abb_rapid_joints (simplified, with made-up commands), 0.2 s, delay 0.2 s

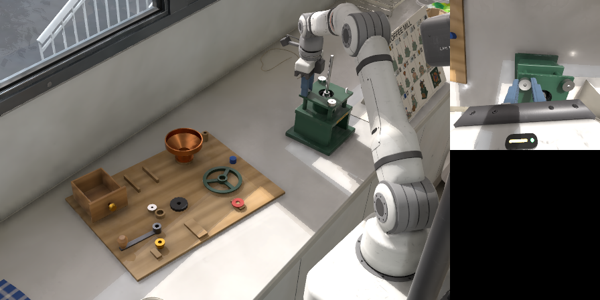R joints 35 49 71 -2 60 133, 601 -385 183, -2 -1 -100, 23 -97 1, 25. Torso joints 536. Base. Camera -281 953 1233, 52 -57 -64, -73 -69 2
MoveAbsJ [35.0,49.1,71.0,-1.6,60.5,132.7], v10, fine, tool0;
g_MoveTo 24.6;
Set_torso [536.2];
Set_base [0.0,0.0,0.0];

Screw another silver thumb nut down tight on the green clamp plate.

MoveAbsJ [34.9,49.0,71.7,-1.7,59.7,151.0], v20, fine, tool0;
g_MoveTo 39.6;
Set_base [-0.2,0.0,0.0];
